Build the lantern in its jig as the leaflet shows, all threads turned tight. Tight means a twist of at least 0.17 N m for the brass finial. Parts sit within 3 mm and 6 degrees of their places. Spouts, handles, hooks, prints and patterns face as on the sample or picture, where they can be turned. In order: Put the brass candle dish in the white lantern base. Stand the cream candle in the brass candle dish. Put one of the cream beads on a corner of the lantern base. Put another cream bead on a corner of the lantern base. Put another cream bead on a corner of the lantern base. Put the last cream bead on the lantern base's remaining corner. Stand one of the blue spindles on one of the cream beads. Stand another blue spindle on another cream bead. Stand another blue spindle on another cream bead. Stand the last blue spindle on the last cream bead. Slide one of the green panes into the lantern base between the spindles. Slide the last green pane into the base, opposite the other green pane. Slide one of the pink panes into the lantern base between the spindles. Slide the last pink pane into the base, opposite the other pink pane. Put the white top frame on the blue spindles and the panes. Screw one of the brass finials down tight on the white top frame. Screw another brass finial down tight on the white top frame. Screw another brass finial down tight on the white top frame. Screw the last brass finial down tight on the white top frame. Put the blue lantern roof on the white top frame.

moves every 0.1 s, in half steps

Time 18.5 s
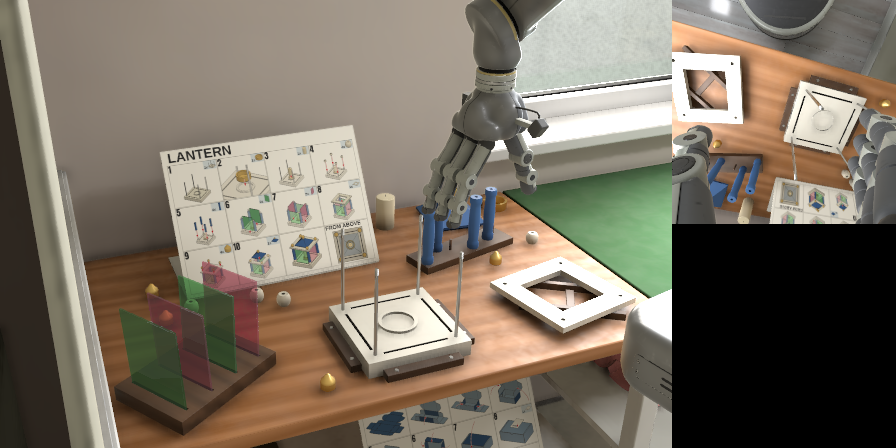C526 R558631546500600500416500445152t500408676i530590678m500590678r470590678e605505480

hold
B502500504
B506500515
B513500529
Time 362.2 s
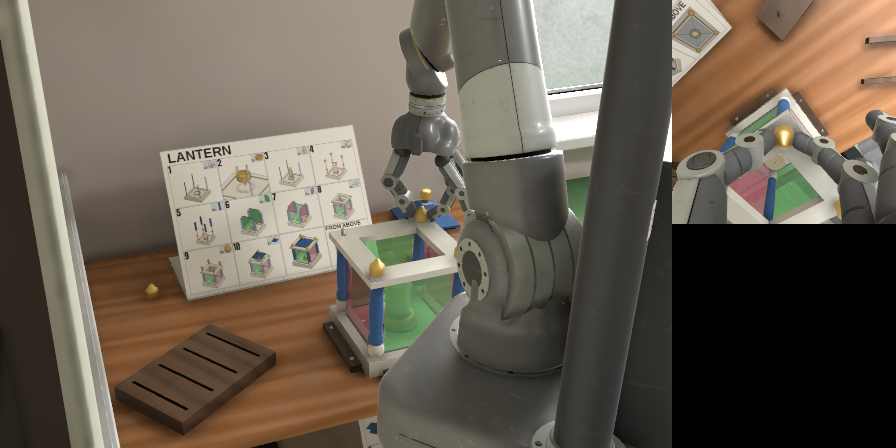C526 R535647569500600500595500469016t500479675i530595676m500518677r470595676e537519489

R500502500500566500500
R500502500500534498500
R502502500500516498500
R502502502500508500500
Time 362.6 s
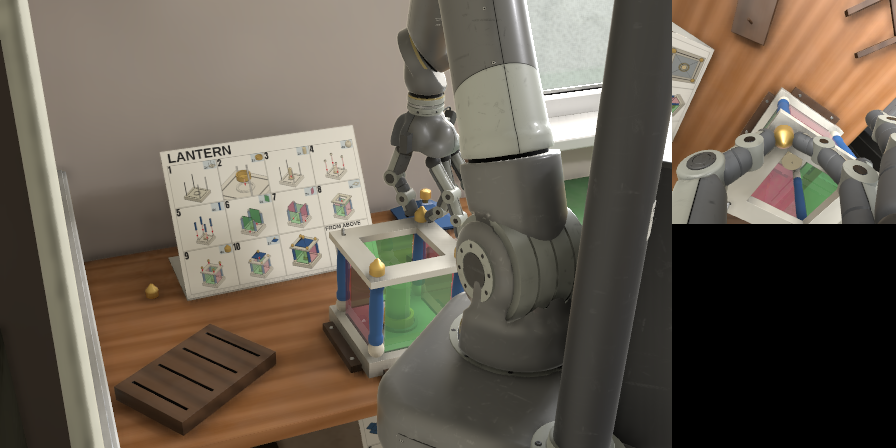C526 R534647569500600500580500440016t500479675i530595676m500518677r470595676e535519489

R502502502500506500500
hold
hold
R502500502500498500500t500522491m500468485
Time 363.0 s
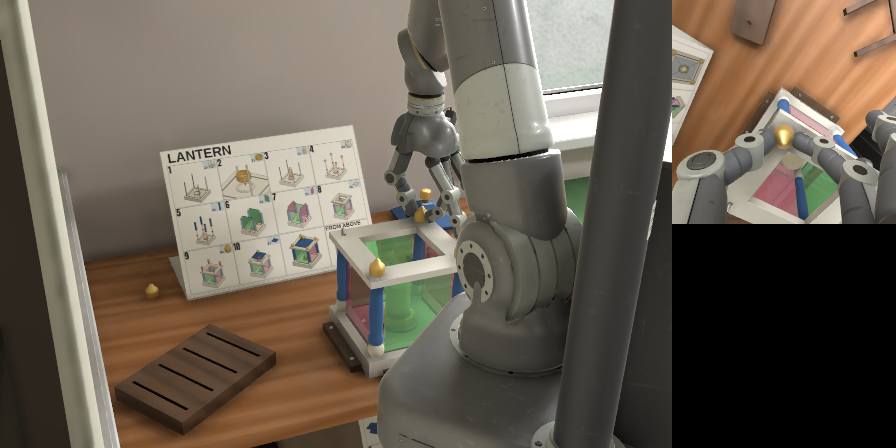C526 R534647569500600500579500439016t500479675i530595676m500518677r470595676e535519489

R502500502500494500500t500508497m500489496
R502500502500488500500t500499500m500501500
R502500500500478500500t500498500m500502500
R504500499500452502500t500497500m500503500
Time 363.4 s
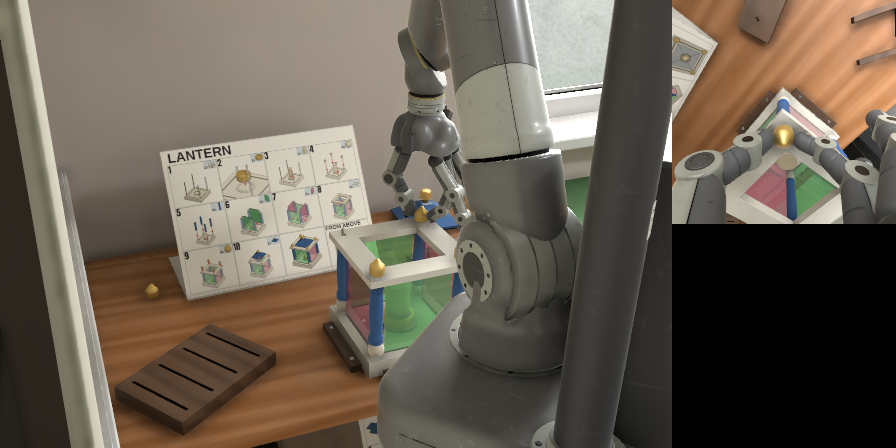C526 R535647569500600500588500452021t500476676i530595676m500521678r470595676e536519489

R504500499500426502500t500496500m500503500
R504500499500416500500t500495500i500514493m500505500r500514493
R502500500500418500500t500496500i500520489r500517491
R500500500500442500500t500497500i500520488r500520488
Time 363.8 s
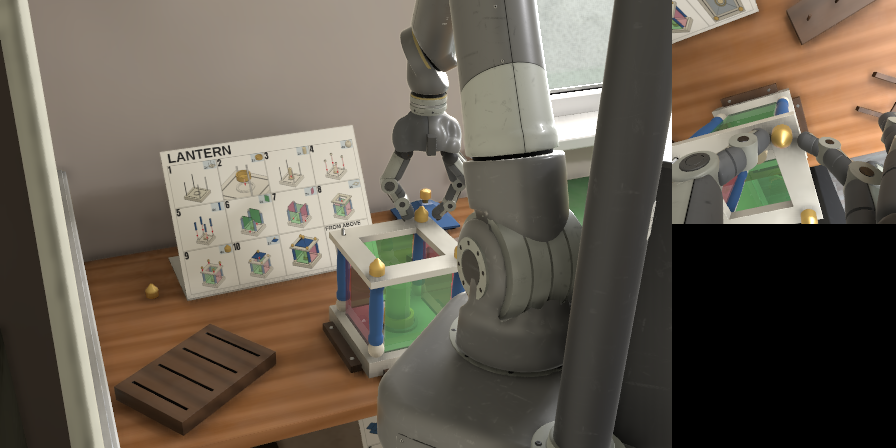C526 R535647569500600500600500510031t500472676i530610668m500525678r470608669e539519489

R500500500500470500500t500499500i500515489r500517488
R500500500500486500500i500511491r500513490
hold
Ri500505496r500504496
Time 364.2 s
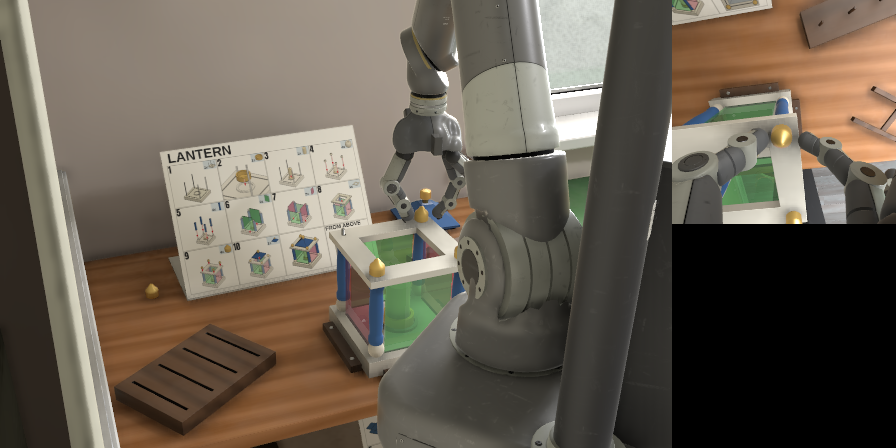C526 R535647569500600500598500519032t500471676i530623658m500526678r470623658e539519489

R500500500500500500500r500502498
hold
hold
R498500500500504500500t500505500m500496501
R498500502500508500500r500501500
